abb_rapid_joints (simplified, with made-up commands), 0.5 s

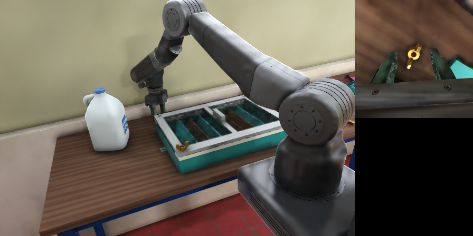R joints -23 71 48 0 61 -15, 714 206 28, 0 0 -100, 61 -79 0, 52. Torso joints 448. Base. Camera -300 420 533, 86 -25 -45, -33 -94 -9
MoveAbsJ [-22.9,70.8,47.9,0.1,61.2,-14.6], v10, fine, tool0;
g_MoveTo 52.0;
Set_torso [448.1];
Set_base [0.0,0.0,0.0];

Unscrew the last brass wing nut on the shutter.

MoveAbsJ [-24.2,58.9,55.7,0.1,65.3,20.1], v300, fine, tool0;
Set_base [-0.1,0.1,0.0];
